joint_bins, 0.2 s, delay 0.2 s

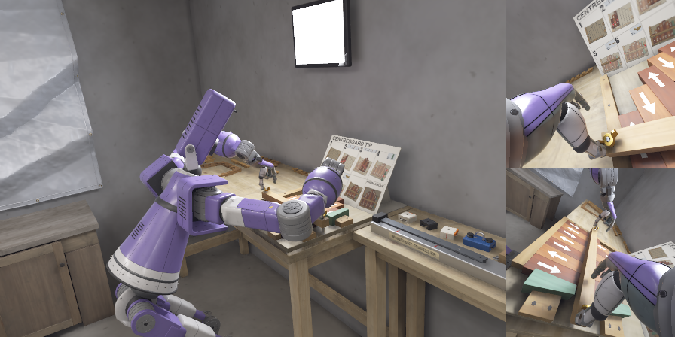R joints 113 68 -69 101 117 -75 -46, 485 -232 100, 2 5 -100, 21 98 5, 50, tips 15 2 125, 15 91 125, 7 43 74, -10 40 66. L joints 149 48 -112 122 65 -79 92, 530 168 100, 5 1 -100, -96 -27 -5, 51, tips 15 -1 124, 15 -91 126, 6 -43 74, -10 -40 66. Torso joints 351. Base. Camera -381 -1350 703, 46 84 -28, 86 -51 -10

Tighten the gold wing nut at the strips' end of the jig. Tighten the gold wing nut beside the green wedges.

126 121 131 125 124 128 132 133 128 128 128 128 128 128 128 128 128 128 128 128 126 125 128 122 128 130 126 105 128 127 128 128 128 128 128 128 128 128 128 128 128 128 128 128
